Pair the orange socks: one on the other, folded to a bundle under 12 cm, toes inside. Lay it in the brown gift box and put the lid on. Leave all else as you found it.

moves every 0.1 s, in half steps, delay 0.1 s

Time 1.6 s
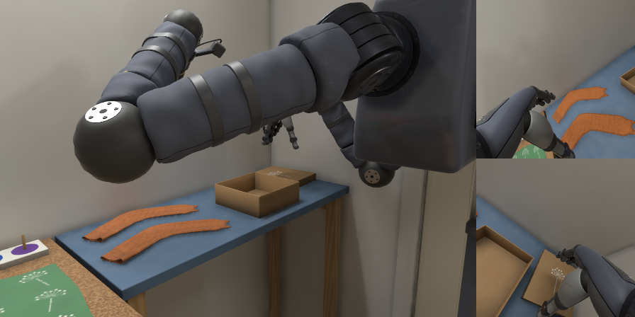C513 R527552520500600500430500571096t515488623i521606624m504606625r487607622l472604602e590567488 L456529439500600500570500429096t515512623i521394624m504394625r488393622l472396602e460519351

hold
R500496500 L500496500
R500488500e500488500 L500486500e500488500
R500474500e502474499 L500474500e500474500
R500462500e502462499 L502462499e500462500
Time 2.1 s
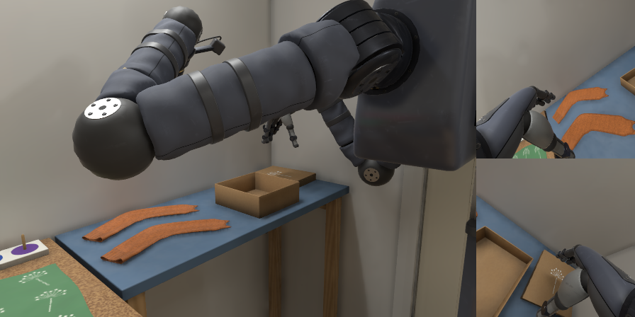C513 R527549520500600500430500571096t515488623i521606624m504606625r487607622l472604602e589564488 L455526439500600500571500429096t515512623i521394624m504394625r488393622l472396602e460516351

R502454499e496456502 L502454499e499456503
R502448499e493454504 L501448502e498456505
R500452500e496456502 L501454502e499458503
R500456500e498456501 L500456500e500456500
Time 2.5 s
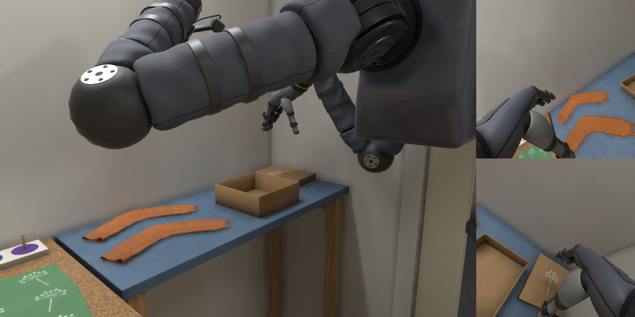C513 R527538520500600500430500571096t515488623i521606624m504606625r487607622l472604602e588554489 L456516439500600500570500429096t515512623i521394624m504394625r488393622l472396602e460507352

R500458500e500458500 L499458498e500458500
R500458500e500458500 L500458500e500458500
R500458500e500458500 L502458499e500458500
R500460500e502460499 L500458500e499458498
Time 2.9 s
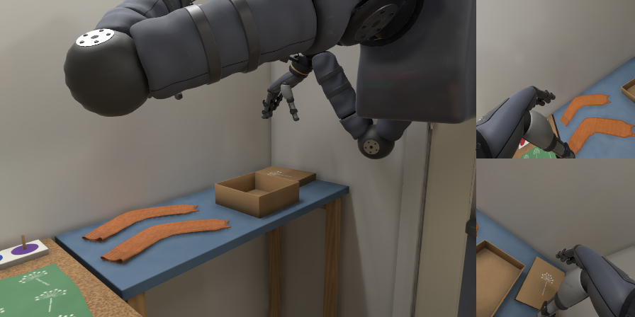C513 R527529520500600500430500571096t515488623i521606624m504606625r487607622l472604602e588545489 L456506439500600500570500429096t515512623i521394624m504394625r488393622l472396602e460497352

R500462500e502460499 L500460500e501460497
R500460500e500460500 L500460500e500460500
R500458500e500460500 L502460499e500460500
R500460500e500460500 L500460500e500460500
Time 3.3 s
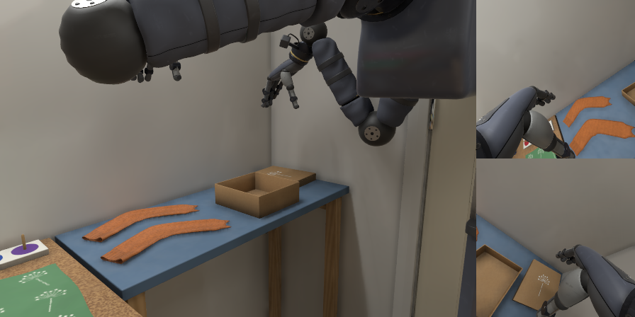C513 R527520520500600500430500571096t515488623i521606624m504606625r487607622l472604602e588536489 L456497439500600500571500429096t515512623i521394624m504394625r488393622l472396602e460488352

R502462499e502460499 L500462500e500460500
R502466499e505462497 L500466500e501460497
R500474500e510466493 L500474500e504464494
R501486502e506480495 L502486499e503478496
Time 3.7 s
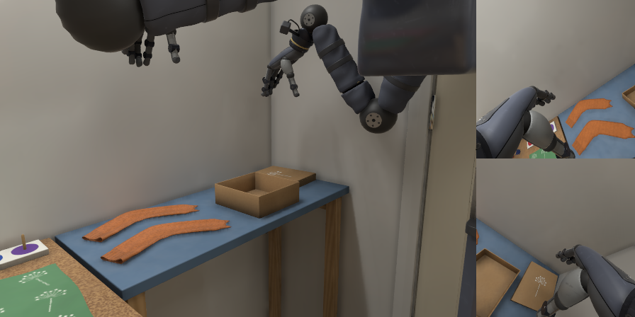C513 R527512520500600500430500571096t515488623i521606624m504606625r487607622l472604602e589527488 L456490439500600500571500429096t515512623i521394624m504394625r488393622l472396602e460480351

hold
R500500500
hold
hold
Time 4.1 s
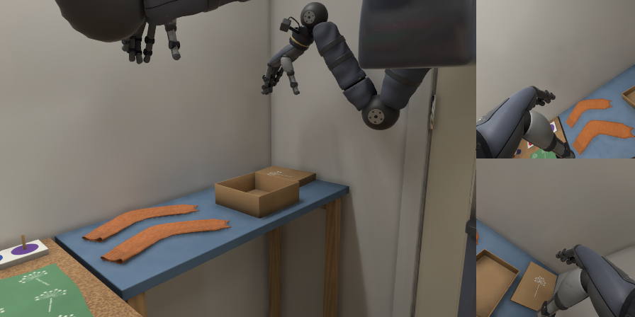C513 R527512520500600500430500571096t515488623i521606624m504606625r487607622l472604602e590527488 L456490439500600500570500429096t515512623i521394624m504394625r488393622l472396602e460479351

R500500496 L501502502500502500500
R493506472500494500500e514500509 L506518512500512500500
R485514449500490500500e525500519 L512538523500524500500
R480518439500488500500e527500522 L516550530500530500500
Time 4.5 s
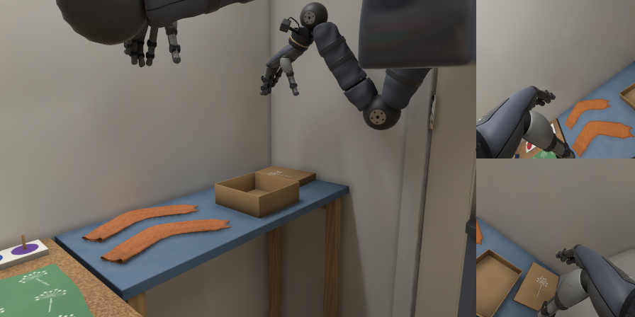C513 R525514514500600500427500568096t515488623i521606624m504606625r487607622l472604602e592527489 L457494442500600500564500423096t515512623i521394624m504394625r488393622l472396602e461481351

R479520432500486500500e522496520 L516552532500530500500
R478520430498486501500e517494520 L516552530500532500500
R479520432498486501500e512492523 L516552530502532499500
R479520432500486500500e504488525 L516552532502532499500
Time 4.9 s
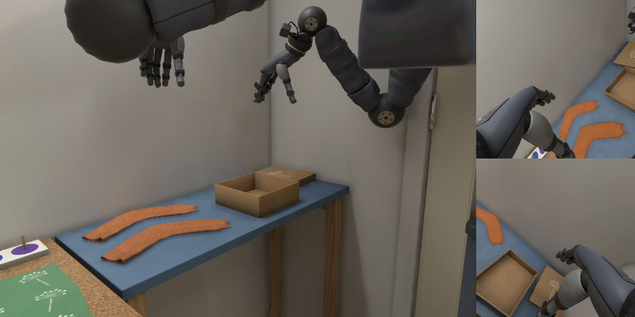C513 R520518499500600500420500560096t515488623i521606624m504606625r487607622l472604602e596526494 L460506448500600500543500410096t515512623i521394624m504394625r488393622l472396602e463486352

R480520434500486500500e498488523 L516552530501530502500
R506500517498502501500e500502496 L502494504500496500500
L499470498
hold
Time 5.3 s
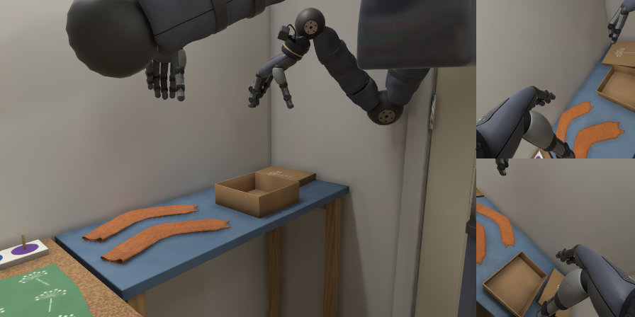C513 R518519496500600500419500559096t515488623i521606624m504606625r488607622l472604602e596526494 L461508450500600500539500408096t515512623i521394624m504394625r488393622l472396602e463487352

hold
hold
hold
B500500503
B500500510
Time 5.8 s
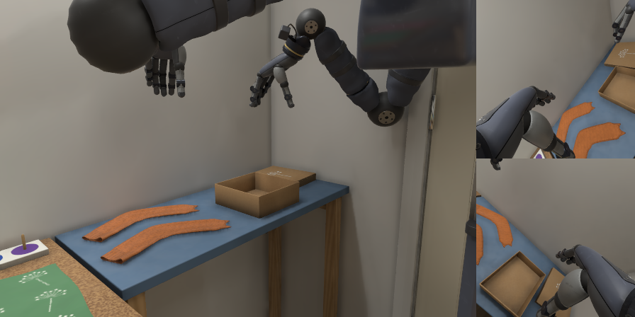C513 R518519496500600500419500559096t515488623i521606624m504606625r488607622l472604602e596526495 L461508450501600500539500408096t515512623i521394624m504394625r488393622l472396602e463487352

B500500520
L500500500 B500500529
R496498497 B500500537
R495498496 L497500495 B500500544
